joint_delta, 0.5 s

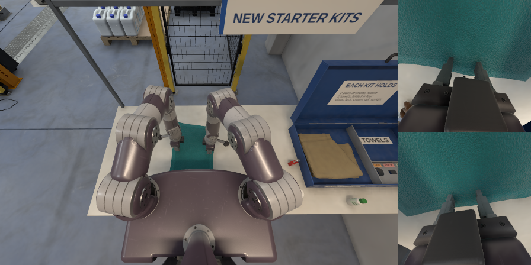R joints -21 73 21 86 -73 0 10, 385 -66 817, 0 0 -100, 99 -10 0, 53. L joints -9 71 24 84 -141 0 54, 406 133 819, 2 0 -100, -99 12 -2, 52. Torso joints 889. Base. Head 0 62. Camera 9 0 1745, 47 0 -88, 0 -100 0

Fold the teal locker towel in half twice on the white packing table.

R503577372559499498498496 L499531466506506499498497 B500500500
